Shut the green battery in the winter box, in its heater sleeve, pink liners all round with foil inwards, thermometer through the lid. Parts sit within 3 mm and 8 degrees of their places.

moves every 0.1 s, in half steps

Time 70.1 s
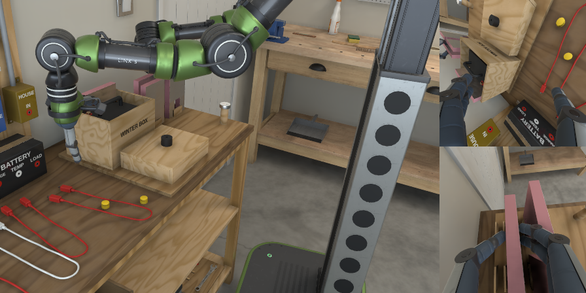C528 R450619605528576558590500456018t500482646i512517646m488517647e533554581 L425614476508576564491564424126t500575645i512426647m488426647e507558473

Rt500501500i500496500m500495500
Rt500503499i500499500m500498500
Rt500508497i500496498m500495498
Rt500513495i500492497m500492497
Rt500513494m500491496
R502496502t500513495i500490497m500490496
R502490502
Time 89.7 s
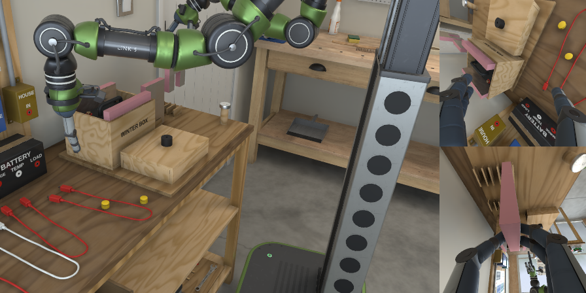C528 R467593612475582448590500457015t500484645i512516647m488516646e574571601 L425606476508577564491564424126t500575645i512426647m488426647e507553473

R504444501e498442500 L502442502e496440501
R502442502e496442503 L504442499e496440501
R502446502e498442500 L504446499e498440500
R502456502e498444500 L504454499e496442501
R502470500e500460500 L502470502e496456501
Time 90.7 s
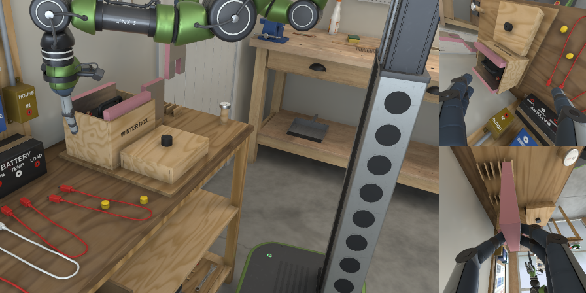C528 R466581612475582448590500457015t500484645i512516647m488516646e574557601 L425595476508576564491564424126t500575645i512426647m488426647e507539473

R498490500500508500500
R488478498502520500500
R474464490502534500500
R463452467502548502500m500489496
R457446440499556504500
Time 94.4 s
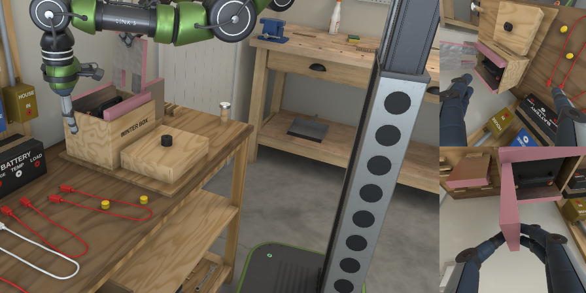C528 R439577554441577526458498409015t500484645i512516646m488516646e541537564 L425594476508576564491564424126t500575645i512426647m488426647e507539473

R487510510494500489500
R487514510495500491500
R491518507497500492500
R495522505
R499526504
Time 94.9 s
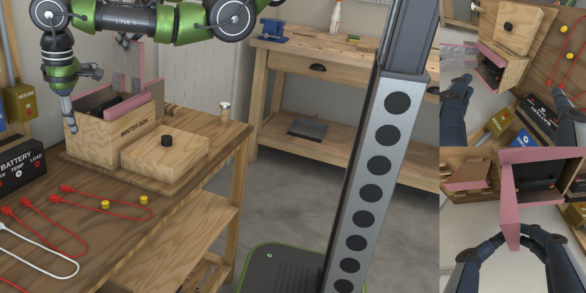C528 R436580555447581524457499410015t500484645i512516646m488516646e537533564 L425595476508576564491564424126t500575645i512426647m488426647e507539473

R501526506
R503524506502500500500
R505522507
R505524505
R505528505
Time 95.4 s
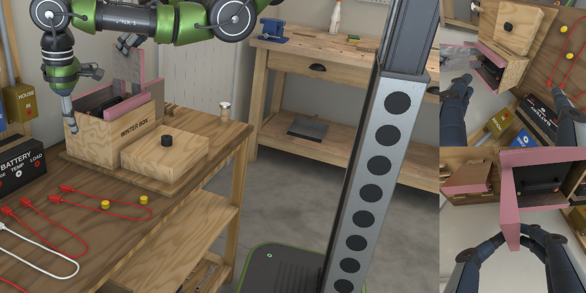C528 R436585555447581525457500410015t500484645i512516646m488516646e536533564 L425594476508576564491564424126t500575645i512426647m488426647e507539473

R505532503
R504532501
R504528501
R504522501
R504516501
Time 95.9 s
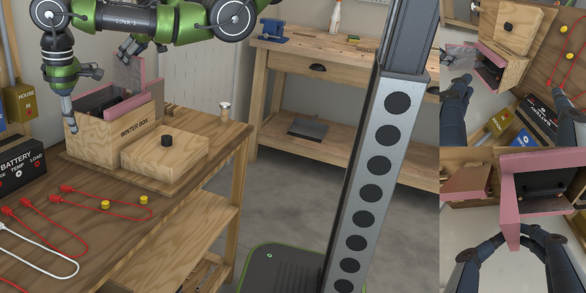C528 R436592556447581525457500410015t500484645i512516646m488516646e535532563 L425594476508576564491564424126t500575645i512426647m488426647e507539473

hold
hold
R502500502
hold
hold
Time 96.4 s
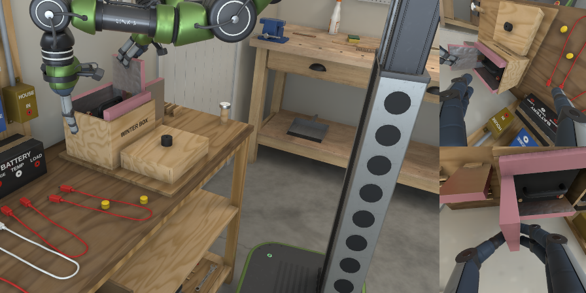C528 R436593556447581525457500410015t500484645i512516646m488516646e535532563 L425594476508576564491564424126t500575645i512426647m488426647e507539473

R505498503
hold
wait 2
L504498501
R502508502e493504497 L504508501e496506499
R502524502e493518497 L504524501e496522499
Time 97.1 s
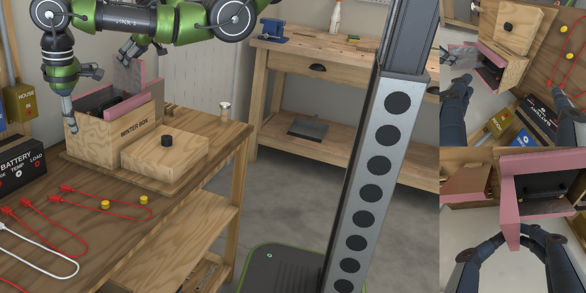C528 R436593556447581525457500410015t500484645i512516646m488516646e535532563 L425595476508576564491564424126t500575645i512426647m488426647e508539473

R502544502e493534497 L502542502e496538499
R502558502e491544497 L502558502e494548499
R502564502e493548497 L502564502e494552499
R504562501i500490497m500488495e493550497 L502564502e496552499
R504558501e494550499 L504558501e496552499
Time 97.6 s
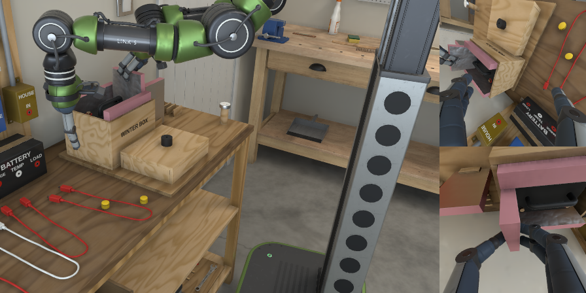C528 R436605556447581525457500410015t500484645i512516647m488516646e535541563 L425606476508576564491564424126t500575645i512426647m488426647e507549473

R504552501e496550499 L504552501e496552499
R504552501e496550499 L504550501e496552499
R504544501e496552499 L502544502e496552499
R504532501e498546500 L502532502e496544499
Re498528500
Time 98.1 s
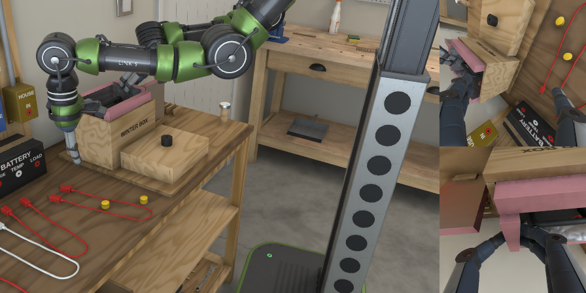C528 R436615556447581525457500410015t500484645i512516647m488515646e535552563 L425616476508576564491564424126t500575645i512426647m488426647e508560473

hold
hold
hold
R503500504
R503502504
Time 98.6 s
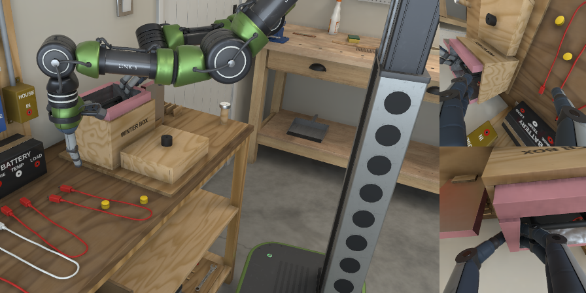C528 R436615556447581525457500410015t500484645i512516647m488515646e535554563 L425617476508576564491564424126t500575645i512426647m488426647e507561473

R502504502
R504508501
hold
R504504501
hold
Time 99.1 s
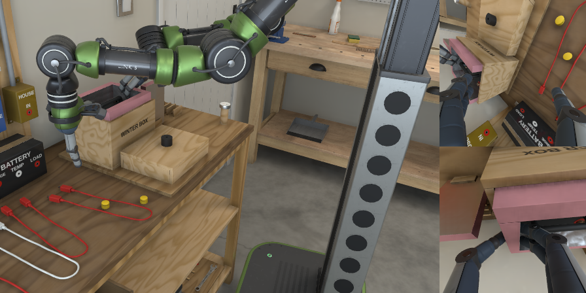C528 R436617556447581525457500410015t500484645i512516647m488515646e535554563 L425617476508576564491564424126t500575645i512426647m488426647e507561473

hold
R502500502
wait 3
Rt500506498i500495498m500494498 L503496504500502500500t500492500i500509500m500509500
Rt500501500i500499500m500499500 L503496510498504500500t500488500i500512500m500512500
R503494504t500499500i500502500m500502500 L507494521496512503500t500489500i500511500m500511500
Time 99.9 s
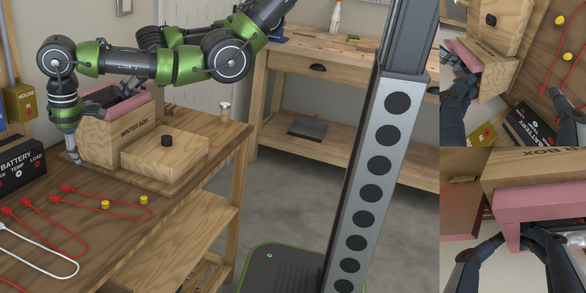C528 R436617556447581525457500410016t500483645i512516647m488516646e535554563 L425617477508577564490564424117t500568646i512434647m488434647e507561473

R503486504t500498500i500503500m500503500 L509490535492520503500t500489500i500511500m500511500
R503468504t500496500i500504500m500504500 L511486549489530506500t500489500i500511500m500511500
R504450501t500492500i500508500m500507500 L513480561487538506500t500489500i500511500m500511500
R505442503498500500500t500490500i500510500m500510500 L514476567485542508500t500489500i500511500m500511500
R505442509496500499500t500492500 L515472571483544509500t500489500i500511500m500511500
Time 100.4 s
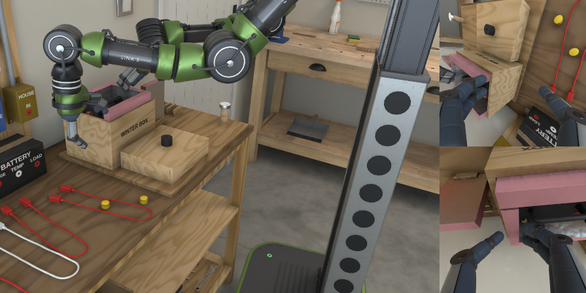C528 R436611556447581524457499409032t500475645i512524647m488524646e536555564 L427614486517581556473558423083t500551646i512451647m488451647e508563479

R505450532490500498500 L513470571483544511500t500489500i500511500m500511500
R509462559481500493500 L511468571483544511500t500489500i500511500m500511500
R523472600468496489500 L509464573486544512500t500489500i500512500m500512500
R538476632457492484500 L507462576486544514500t500488500i500512500m500512500
R554476658451484483500 L508462578486544514500t500487500i500512500m500512500
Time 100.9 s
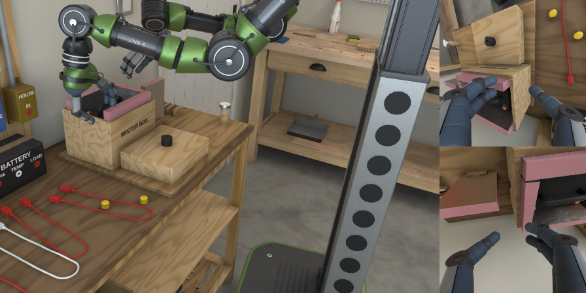C528 R438604568452587511458488410041t500470645i512529647m488529646e540562574 L429609499525588539446547430049t500534646i512468647m488468647e510564488

R562472669449476483500 L510464581486544514500t500488500i500512500m500512500
R565470672447470486500 L517472584488544514500t500491497i500507498m500507498
R564468670448464488500 L523482586488544512500t500496500i500503500m500503500
R564468670450458489500 L527490587490544512500t500492498i500506499m500506499
R564470666452454493500 L530494589490546512500t500484495i500512497m500512497
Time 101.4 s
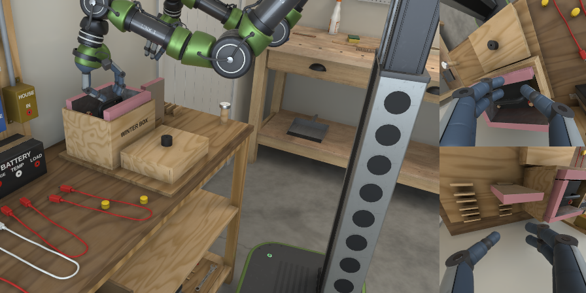C528 R451598601463588470474459413041t500470645i512529647m488529646e549569596 L432604515527594523423535446025t500520645i512479646m488479646e513566496

R560472653457454496500 L528496591492546511500t500497499i500503499m500503499
R554476629462460500500 L530496591492546513500t500507502i500497501m500497501
R540482591474470502500 L530498591494546513500
R526488555484482502500 L532500590494546513500
R514492526 L532502590496546513500
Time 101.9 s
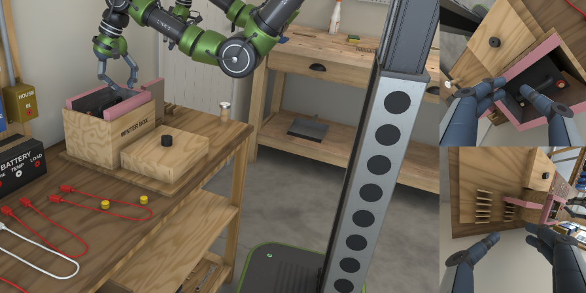C528 R460594624475577442495439421041t500470645i512529647m488529646e549568611 L437603533523597509407525472024t500521645i512481646m488481646e519568504

R507496509 L532504590496544513500
L530504591498544514500
L526500593498544514500
L524498593500544516500
L522496594500542516500
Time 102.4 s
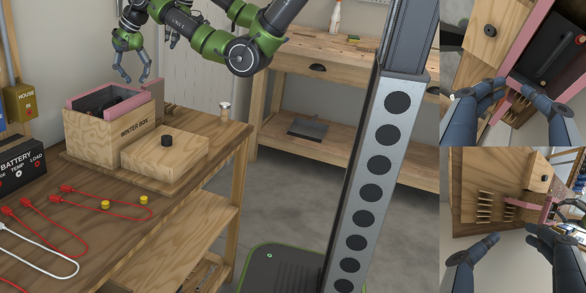C528 R461594626476577441496438422041t500470645i512529647m488529646e549567612 L442604552515599500401515502024t500522645i512480646m488480646e524569510

L526500591502542516500
L528504589502542516500
L531510586504542514500
L533514584504540514500
L532514576504536512500
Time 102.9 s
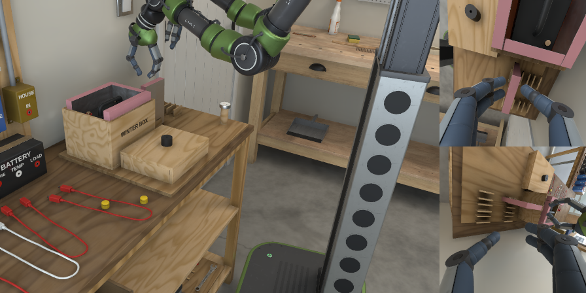C528 R461594626476577441496438422041t500470645i512529647m488529646e549567612 L447605570505600499405505530024t500522645i512480646m488480646e528570514

R502498498 L528512567503530510500
L519506546503520508500
L512502528503512506500
hold
hold
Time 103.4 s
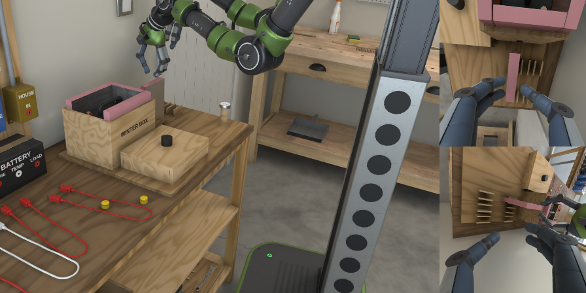C528 R461594626476577441496438422041t500470645i512529647m488529646e549567612 L451607580500600500410500544024t500522645i512480646m488480646e531570516

L502498500500502500500
hold
hold
hold
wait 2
R501498494 L501500496
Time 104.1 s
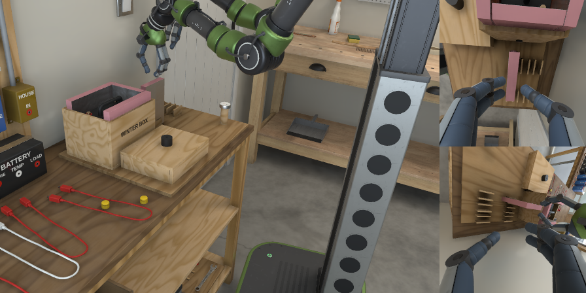C528 R461594626476577441496438422041t500470645i512529647m488529646e549567612 L451607580500600500410500545024t500522645i512480646m488480646e531570516

hold
hold
L501498496
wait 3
L502500498
L502504498
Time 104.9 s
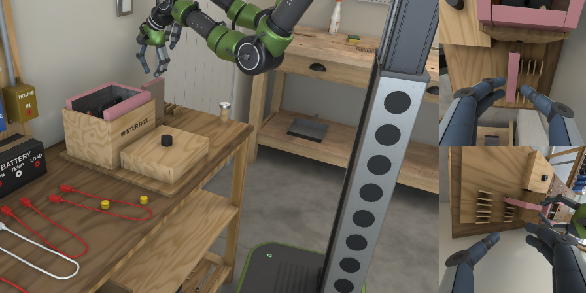C528 R461594625476577441496438422041t500470645i512529647m488529646e549568612 L451607579500600500410500544024t500522645i512480646m488480646e531570516

L502514498
L502524498
L502534498
L502542498
L502542498
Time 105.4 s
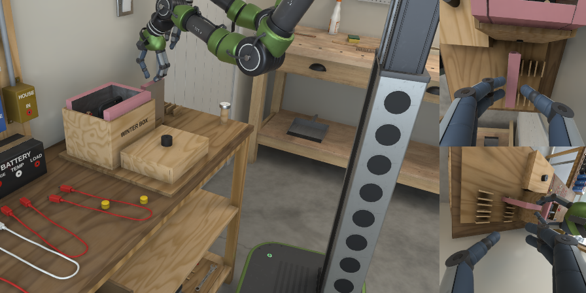C528 R461594625476577441496438422041t500470645i512529647m488529646e549568612 L451612579500600500410500544024t500522645i512480646m488480646e531571516

L501540496
L502528498
L502518498
hold
L504502497
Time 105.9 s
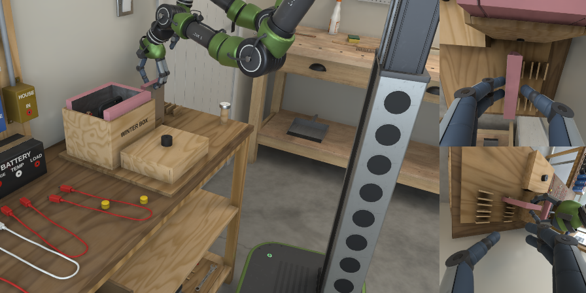C528 R461594625476577441496438422041t500470645i512529647m488529646e549568612 L450618579500600500410500544024t500522645i512480646m488480646e532571515

hold
hold
hold
Lt500496500i500504500m500504500
hold
Lt500495500i500505500m500505500
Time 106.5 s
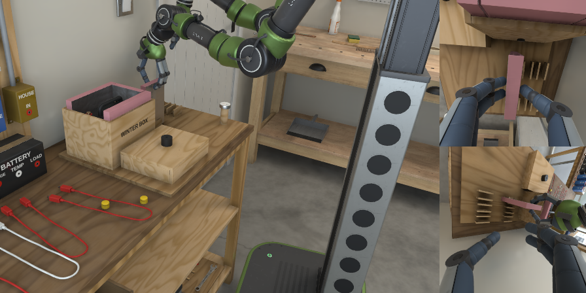C528 R461594625476577441496438422041t500470645i512529647m488529646e549568612 L451618579500600500410500544019t500519645i512483646m488483646e532571515

Lt500495500i500505500m500505500
Lt500498500i500501500m500501500
Lt500494497i500504498m500504498
Lt500489495i500508496m500508496
Lt500488495i500510496m500510496
hold
L502492498
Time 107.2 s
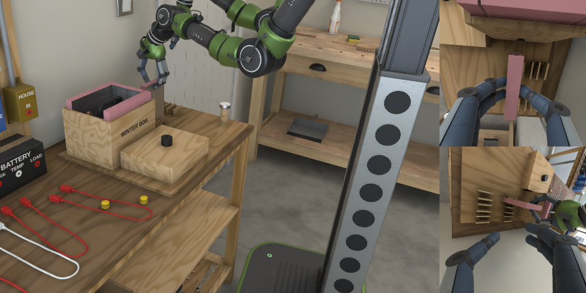C528 R461594625476577441496438422041t500470645i512529647m488529646e549568612 L451618579500600500410500544015t500517645i512484646m488484646e532571515

R502498498 L502486498
L502468498
L502452498
L500442498500498500500
L499438496500496500500
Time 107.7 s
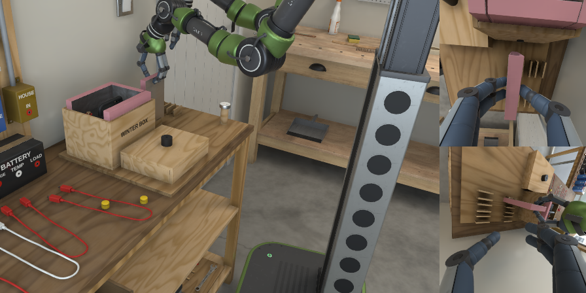C528 R461594625476577441496438422041t500470645i512529647m488529646e549567612 L451612579500600500410500544015t500517645i512484646m488484646e531571515

L497426492500488498500
L494410489502478498500
L492380487502466498500
L487356482504456497500
L476340473506448501500
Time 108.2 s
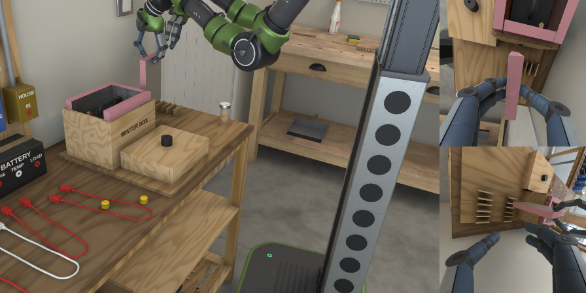C528 R461594625476577441496438422041t500470645i512529647m488529646e549567612 L449593577501600501404501529015t500517645i512484646m488484646e527568519

L465340457509442503500
L454364424507434503500
L447396393504426499500
L445440365500420498500
L443472351499414496500
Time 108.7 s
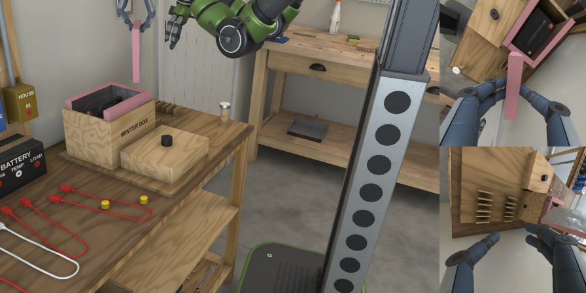C528 R461594625476577441496438422041t500470645i512529647m488529646e549567612 L440568563499600505401499484015t500517645i512484646m488484646e517561521

L440492347500412498500
L435496348502410500500
L431498351503410504500
L431500355503412506500
L439506366501420506500
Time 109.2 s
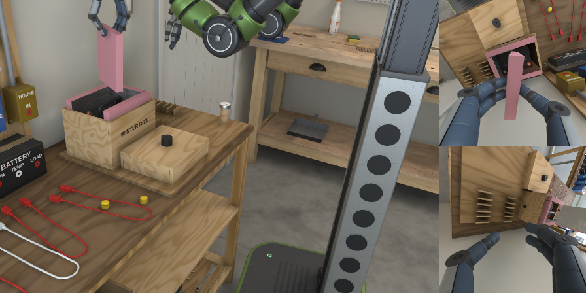C528 R461594625476577441496438422041t500470645i512529647m488529646e549568612 L428567536496600505425501434015t500517645i512484646m488484646e508558512

L450512382501432504500
L467514414500452502500
L481510444500470502500
hold
hold
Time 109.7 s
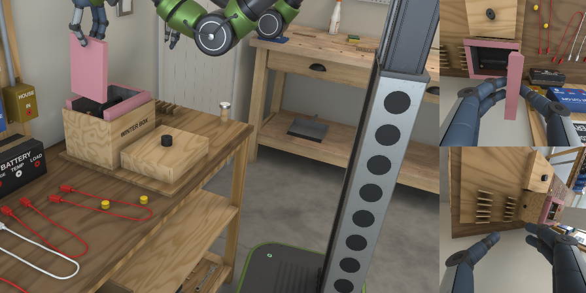C528 R461594625476577441496438422041t500470645i512529647m488529646e549568612 L419569516492600504456500410015t500517645i512484646m488484646e503556506

L502498498498498500500
hold
L502498500
hold
L504502497
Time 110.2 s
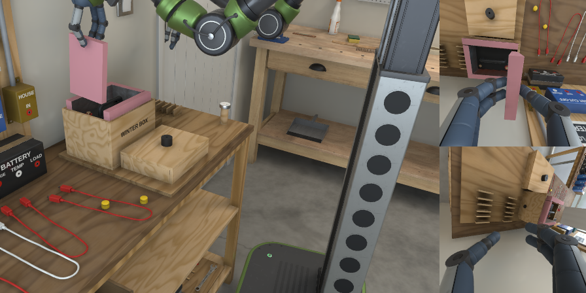C528 R461594625476577441496438422041t500470645i512529647m488529646e549568612 L419569516492600503457500410015t500517645i512484646m488484646e503556506

L504506497502500500500
L504512497
L504518497
L504522497
L502522498
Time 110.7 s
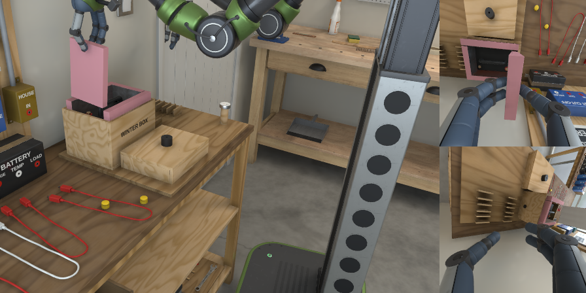C528 R461594625476577441496438422041t500470645i512529647m488529646e549568612 L419573516492600504457500410015t500517645i512484646m488484646e504557506

L504518497
L508514497
L508510497500500498500
L502508500499500494500
L494508503497500490500
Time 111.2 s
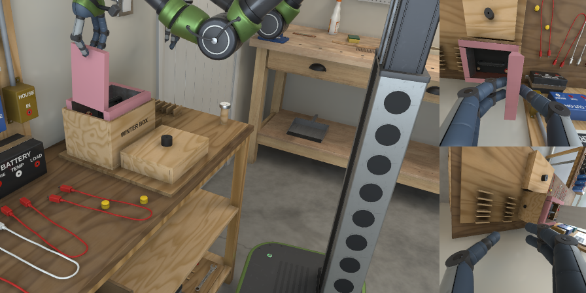C528 R461594625476577441496438422041t500470645i512529647m488529646e549568612 L420575515494600504457501410015t500517645i512484646m488484646e505558505

L489510506494500489500
L487514506495500491500
L487518506497500492500
L490522503
L494524503
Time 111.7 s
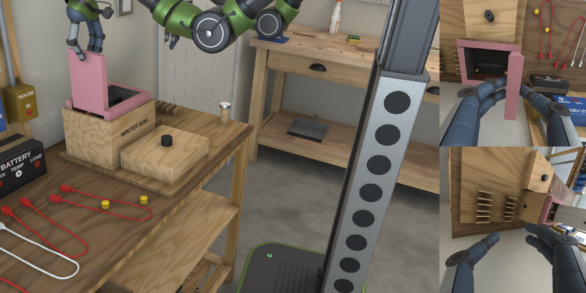C528 R461594625476577441496438422041t500470645i512529647m488529646e549568612 L417579517500600501457501410015t500517645i512484646m488484646e502555507

L498526500498500500500
L500526498
L499526496496500501500
L499524494
L501526496
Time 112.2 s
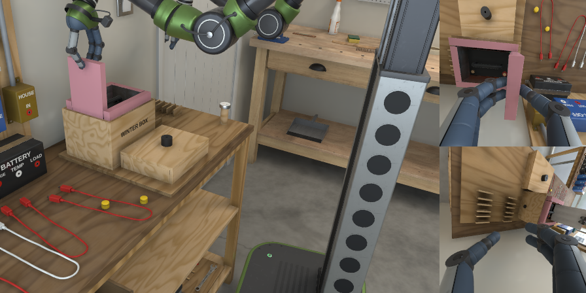C528 R461594625476577441496438422041t500470645i512529647m488529646e549568612 L416585516500600499457499410015t500517645i512484646m488484646e502555507

L501530496
L504532497
L504532497
L502528498
L502520500
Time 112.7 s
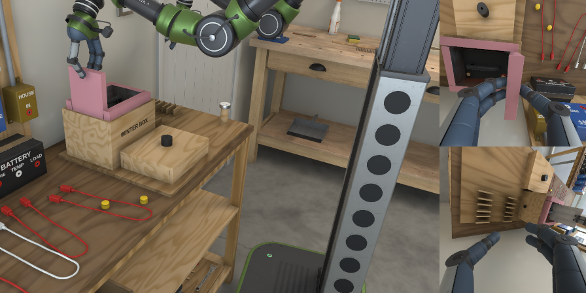C528 R461594625476577441496438422041t500470645i512529647m488529646e549568612 L416591516500600499457499410015t500517645i512484646m488484646e504557506

L502512500
L502506500
hold
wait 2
L502500498
L502506498
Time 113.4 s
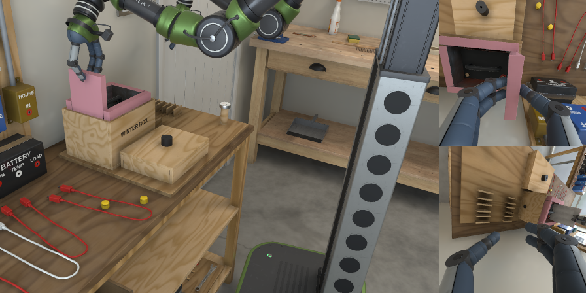C528 R461594625476577441496438422041t500470645i512529647m488529646e549568612 L416592516500600499457499410015t500517645i512484646m488484646e504557506

L502520498
L504536499
L504552499
L504564499498500502500
L504566497
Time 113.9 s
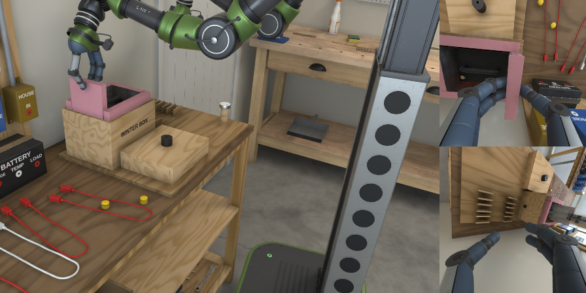C528 R461594625476577441496438422041t500470645i512529647m488529646e549568612 L416600516500600499457499410015t500517645i512484646m488484646e506558506

L502560498
L502548498
L502538500
L502532500
L504530497
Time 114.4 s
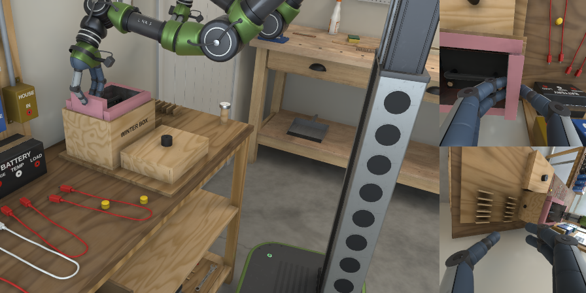C528 R461594625476577441496438422041t500470645i512529647m488529646e549568612 L416610516499600499457498410015t500517645i512484646m488484646e507559506

L504528497
L504524497
L502520500
L502516500
L502512500
